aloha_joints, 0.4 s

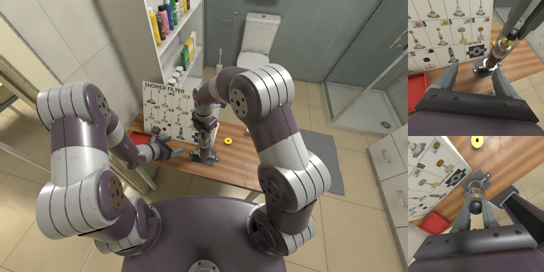R joints -27 24 19 93 0 44 -108, 427 -2 221, 0 0 -100, -70 -72 0, 29. L joints 15 6 52 122 124 52 0, 394 127 186, 60 -51 -61, -65 -76 0, 78. Torso joints 736. Base. Head 0 56. Camera 13 0 820, 56 0 -83, 0 -100 0
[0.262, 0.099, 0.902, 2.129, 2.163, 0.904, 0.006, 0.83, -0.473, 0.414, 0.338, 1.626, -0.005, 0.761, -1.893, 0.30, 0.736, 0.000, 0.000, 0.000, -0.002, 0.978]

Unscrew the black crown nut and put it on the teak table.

[0.263, 0.098, 0.902, 2.130, 2.162, 0.905, 0.006, 0.83, -0.479, 0.408, 0.344, 1.625, -0.013, 0.762, -2.803, 0.01, 0.736, 0.000, 0.000, 0.000, -0.001, 0.976]
